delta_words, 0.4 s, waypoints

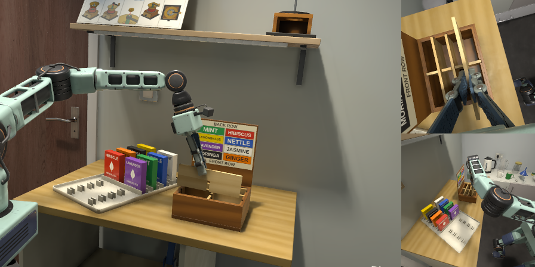R 31 337 1069, 36 93 -11, -27 -1 -96, 6. Base. Camera 503, 2 21 98, 100 -8 0

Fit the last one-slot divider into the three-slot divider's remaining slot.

R right 9 down 3 near 1 tipright 1 close 6 B500500500
